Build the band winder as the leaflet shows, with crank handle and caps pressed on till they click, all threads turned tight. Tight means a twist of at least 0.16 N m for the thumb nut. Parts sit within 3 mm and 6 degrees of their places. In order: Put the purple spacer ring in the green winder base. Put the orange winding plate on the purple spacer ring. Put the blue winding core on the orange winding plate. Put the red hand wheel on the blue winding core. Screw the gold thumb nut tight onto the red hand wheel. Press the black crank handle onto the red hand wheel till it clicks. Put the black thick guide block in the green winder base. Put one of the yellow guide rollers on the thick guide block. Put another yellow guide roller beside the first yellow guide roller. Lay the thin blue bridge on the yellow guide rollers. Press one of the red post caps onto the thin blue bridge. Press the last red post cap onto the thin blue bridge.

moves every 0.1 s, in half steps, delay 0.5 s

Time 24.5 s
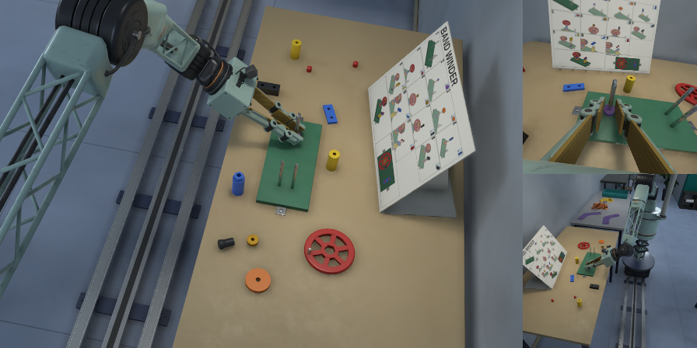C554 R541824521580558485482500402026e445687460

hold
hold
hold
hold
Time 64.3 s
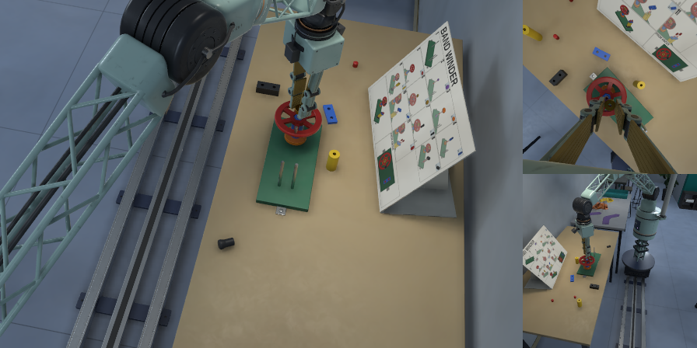C554 R543794519499600498548499412026e477665432

hold
hold
R498506501
R496512502501500502500
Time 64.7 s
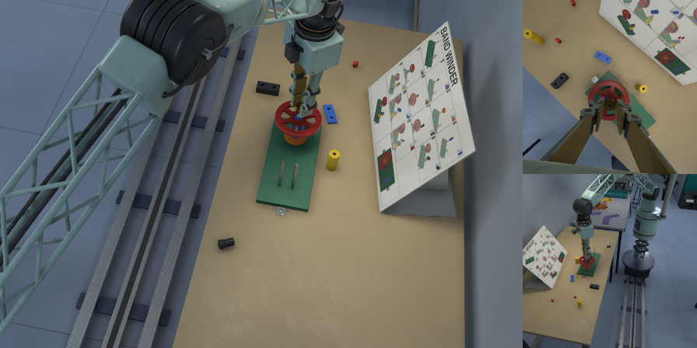C554 R543795520501600500548500412026e477666433

R497518504
R498518501
R500516500
R500514500500504500500
R500508500500532500500
R500504500500564500500
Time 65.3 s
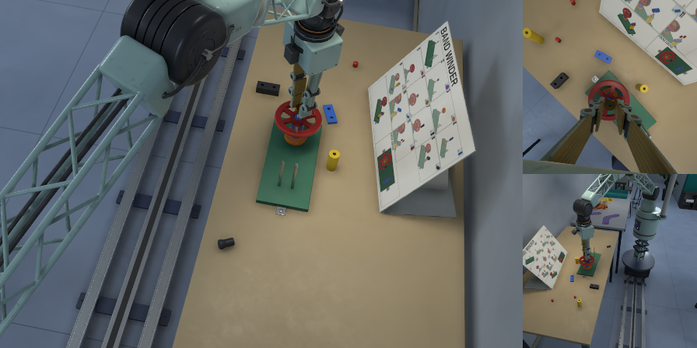C554 R543796520500600500548500412026e477667433

R500504500500580500500
R500504500500582500500
R500504500500582500500
R500504500500582500500
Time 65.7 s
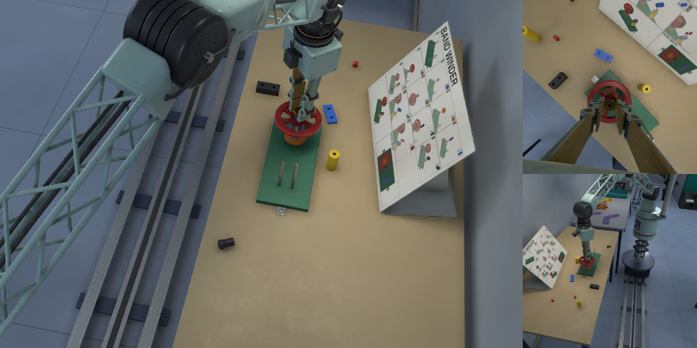C554 R543800521500600500545500411026e478669434

R500504500500582500500
R500504500500582500500
R500504500500582500500
R500504500500582500500
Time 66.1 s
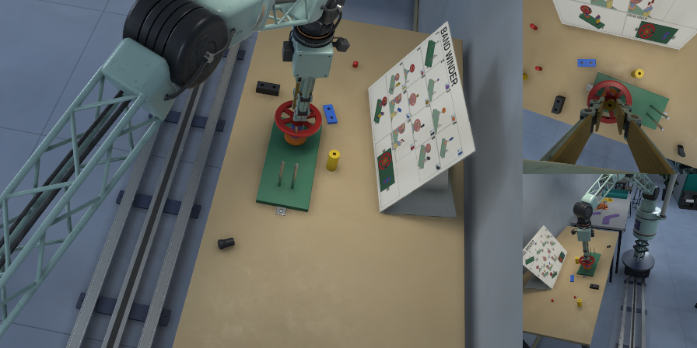C554 R543800521500600500489500401026e478668434

R500504500501582502500
R500504500500582500500
R500504500500582500500
R500504500498580501500
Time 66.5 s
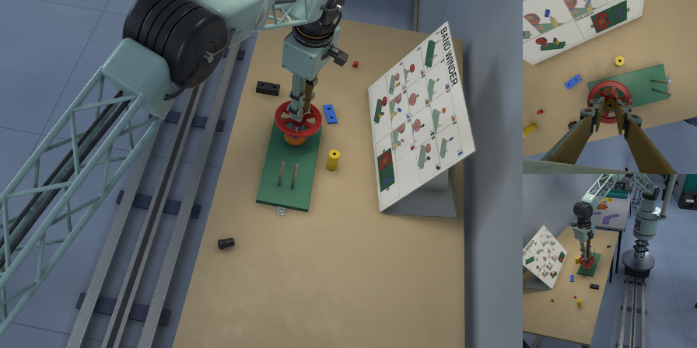C554 R543800521500600500434500425026e478668434

R499504498501582502500
R499504498500582500500
R499504498500582500500
R500504500499580503500
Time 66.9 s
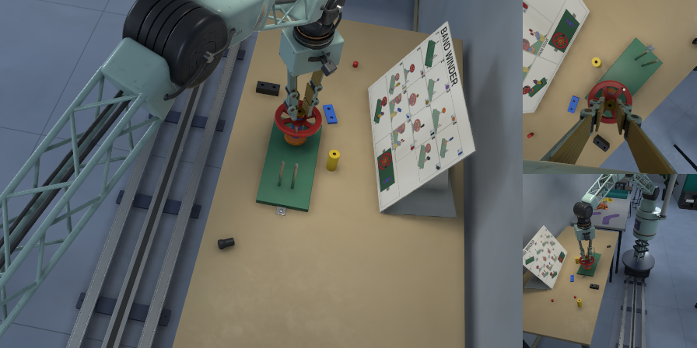C554 R543800521500600500403500476026e478668434

R500504500499582503500
R500504500498582501500
R499504498500582500500
R499504498500582500500
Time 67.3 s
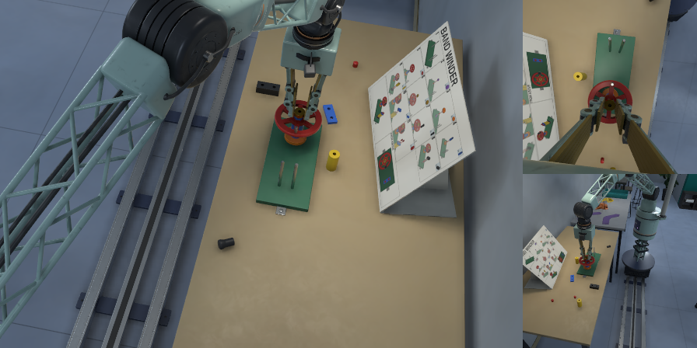C554 R543800521501600501406500535026e478668433

R499504498500582500500
R499504498500580500500
R500504500500582500500
R500504500499582503500
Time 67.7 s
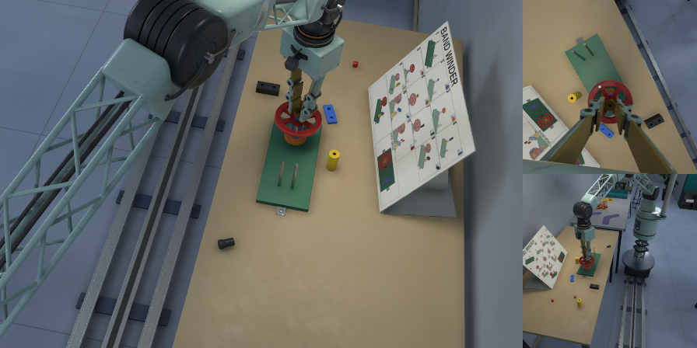C554 R543800521500600500443500582026e478669434

R500504500501582502500
R500504500500582500500
R500504500500582500500
R500504500500582500500
